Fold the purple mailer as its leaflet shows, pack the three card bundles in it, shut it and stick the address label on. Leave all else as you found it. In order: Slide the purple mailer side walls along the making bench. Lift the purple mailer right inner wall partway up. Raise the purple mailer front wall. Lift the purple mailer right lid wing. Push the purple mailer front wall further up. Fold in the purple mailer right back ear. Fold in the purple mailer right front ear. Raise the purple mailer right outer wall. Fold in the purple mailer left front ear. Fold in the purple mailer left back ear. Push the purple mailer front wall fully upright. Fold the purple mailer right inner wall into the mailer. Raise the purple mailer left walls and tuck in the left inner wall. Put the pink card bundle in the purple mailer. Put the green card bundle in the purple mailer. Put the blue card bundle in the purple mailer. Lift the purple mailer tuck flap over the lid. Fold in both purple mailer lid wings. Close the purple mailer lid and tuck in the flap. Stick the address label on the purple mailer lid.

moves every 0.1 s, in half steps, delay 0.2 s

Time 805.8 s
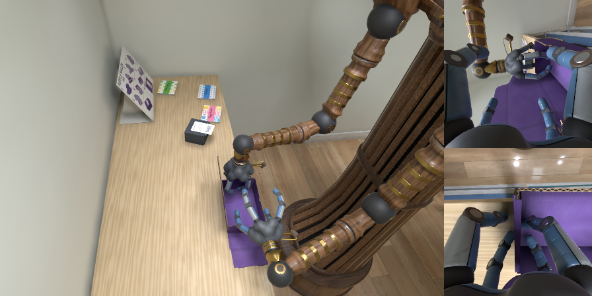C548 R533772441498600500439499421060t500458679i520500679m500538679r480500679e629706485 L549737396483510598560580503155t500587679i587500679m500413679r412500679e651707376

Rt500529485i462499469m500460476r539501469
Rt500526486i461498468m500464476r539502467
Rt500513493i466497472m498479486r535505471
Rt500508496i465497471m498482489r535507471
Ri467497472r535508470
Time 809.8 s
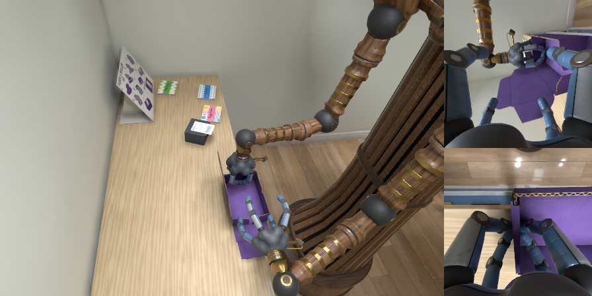C548 R536772449498600500441499419017t500479670i513503675m502516669r487493675e634707489 L552734386483510598560580503155t500587679i587500679m500413679r412500679e650707374

Rt500489504i512498501m499509504r487504502
Rt500484507i522497503m498516508r477505503
Ri520497504r479506504
Rt500494504i512498503m499509505r489503503
Rm500505503
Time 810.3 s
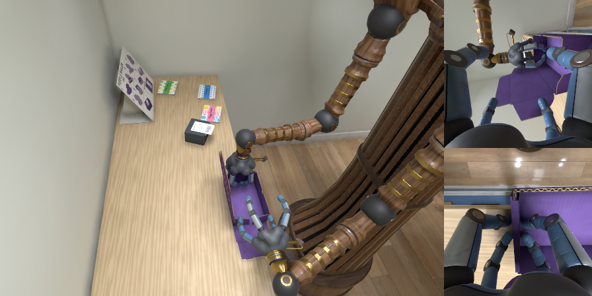C548 R536772449498600500441499419043t500465676i528501676m501528675r471497677e634707489 L552734386483510598560580503155t500587679i587500679m500413679r412500679e650707374

Rt500502501r500501501
R501496501
R501488501m500501500
R501470501
R501446501
R501434504t500501500r501500499
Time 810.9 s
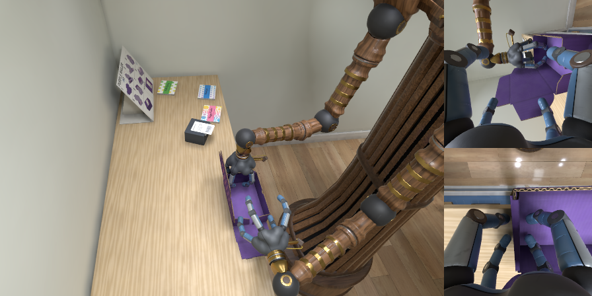C548 R536771449498600500441499419052t500464678i536500678m500535679r464500679e634707489 L552734386483510598560580503155t500587679i587500679m500413679r412500679e650707374

R502434507t500507497i489500496m500488495r513500495
R499444516t500501500i499500500m500498500r503500500
R496458527t500505498i492500497m500491497r508500497
R496474527t500515493i479500489m500479489r521500489
R499488516t500499501i501500501m500501501r500500501
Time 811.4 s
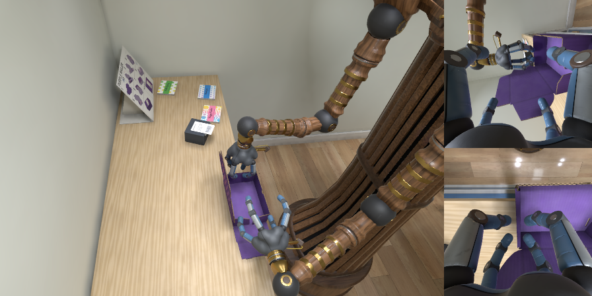C548 R536755451498600500441498419041t500468677i530500677m500529676r471500677e632707489 L552734386483509598560580503155t500587679i587500679m500413679r412500679e650707374

Rt500504498i493500497m500493497r507500497
Rt500491505i514500507m500515507r485500507
hold
R506504503500498500500
R511514505500496500500
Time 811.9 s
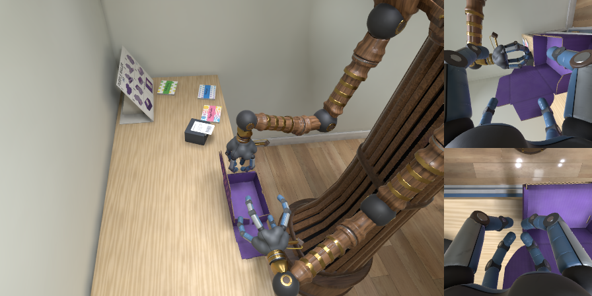C548 R535752454498600500441499419029t500473675i523500674m500522674r479500674e632707489 L552734387483510598560580503155t500587679i587500679m500413679r412500679e650707374

R513518507500496500500
R509516503
R504514501
R501512501
R500516503
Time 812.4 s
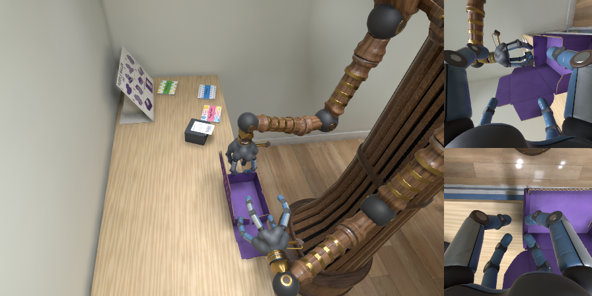C548 R537755455498600500443499418045t500467679i532500678m500532678r468500679e634707490 L552734387483510598560580503155t500587679i587500679m500413679r412500679e650707374

R501520504i501501502m500501501
R501520504
Ri502502503m501502502
R500514506i504503503m502503502
R502506507i504504504m502504503
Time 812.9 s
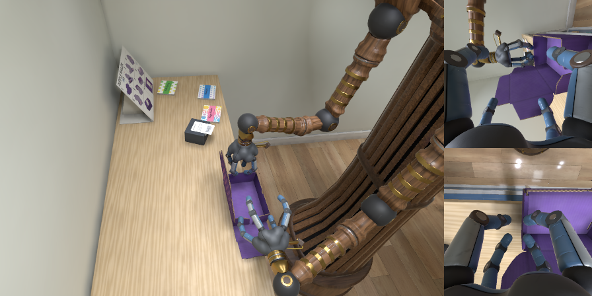C548 R537756454498600499443498418044t500467679i531498677m499531677r468500679e634707490 L552734386483509598560580503155t500587679i587500679m500413679r412500679e649707374

R502494507i504504504
R501482504i504503503m501504502
R501480501m500501500
Ri499499499m500499499
R504494501
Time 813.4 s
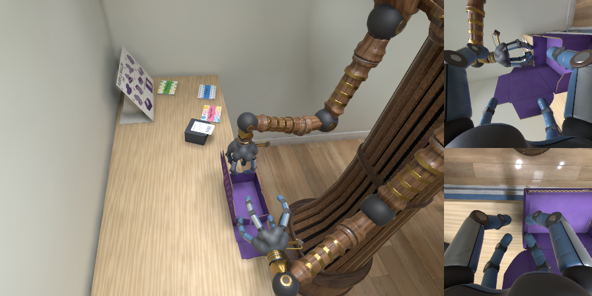C548 R537754455499600499443499418047t500467679i534502681m500534680r468500679e634707490 L552734387483510598560580503155t500587679i587500679m500413679r412500679e649707374

Ri498498498
Ri499499499
R501498493t500505500i494500499m499494499r504500500 L509502503494496503500
R504494476i495500500 L521510501482488507500
R508492466499500501500t500505500i495500500m500495500r505500500 L531514502475482512500
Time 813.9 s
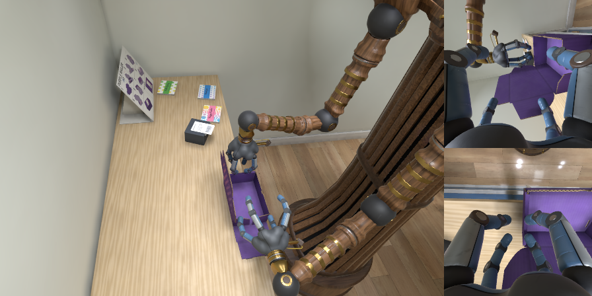C548 R537753455498600500443499418046t500467679i533500679m501533679r468500679e634707490 L552734387483510598560580503155t500587679i587500679m500413679r412500679e650707374

R508490463t500507497i489500496m500489496r511500496e494496480 L534514502473480513500
R508492463t500501500i499500500m500499500r502500500 L533516504473478513500
R508494463r499500501 L531518502473478513500
R506498465i504500502 L531518502473480513500
R508502463 L530518504472480512500
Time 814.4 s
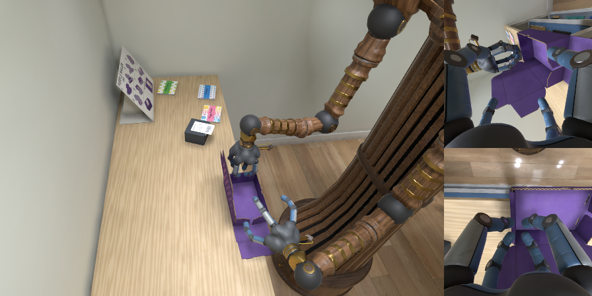C548 R538751446498600499443498418028t500476677i523500677m500523677r477500677e633707487 L558738386466528590551585493155t500587679i587500679m500413679r412500679e671710378

R511504463 L530518504473480510500
R512502464 L533516504475480512500
R511506472 L533516504473478513500
R507512484 L531518505473478513500
R504518493 L531518505473480513500
